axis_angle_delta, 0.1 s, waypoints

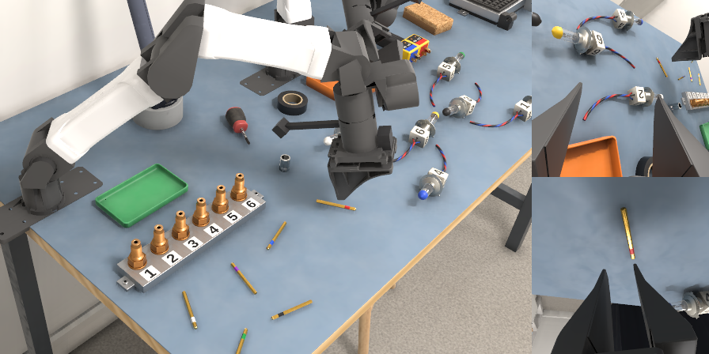R 417 43 53, 27 11 -96, -47 88 -3, 27. L 279 358 106, 71 -56 -42, -31 -79 53, 75. Camera 871 -718 819, -48 59 -65, 74 67 7

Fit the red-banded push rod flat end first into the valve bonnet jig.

right position: 0.3 0.7 -0.1; rotation: 0.45 -0.81 0.36 1.7
